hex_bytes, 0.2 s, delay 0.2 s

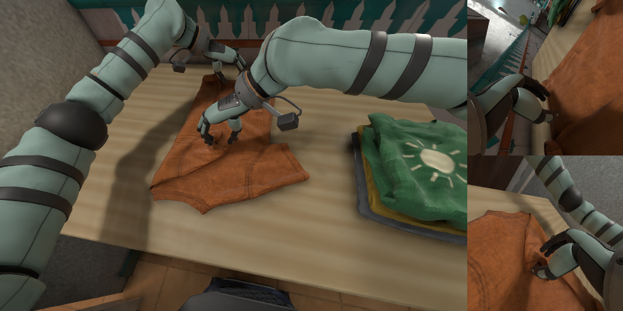R -49 286 231, -14 99 0, -99 -14 -1, 30, tips 12 18 104, 18 61 106, 3 60 106. L -24 290 464, 17 96 21, -98 17 2, 31, tips 13 -18 105, 18 -61 105, 3 -61 105. Base. Head 10 33. Camera 1126, -6 83 55, 100 7 0

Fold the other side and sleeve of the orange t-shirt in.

7FC7F77EC8008008009E68008008008008008008008008007FC7FA7FA8008008009ED800800800800800800800800800800800800800800
